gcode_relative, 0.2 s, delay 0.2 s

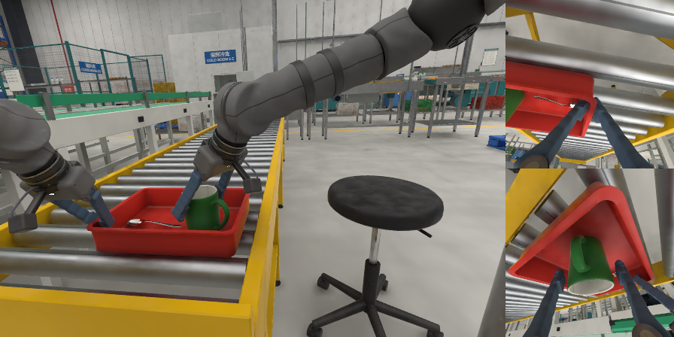R 472 258 75, 44 37 -82, -65 76 0, 102. L 493 468 48, 47 -18 -87, 35 94 0, 3. Camera -43 245 304, 93 -20 -30, -23 -97 -5

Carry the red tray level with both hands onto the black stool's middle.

T1 G91 G1 X-1.8 Y-2.3 Z11.2
T2 G91 G1 X0.0 Y0.0 Z0.0 A0.0 B0.0 C0.0 S0.0
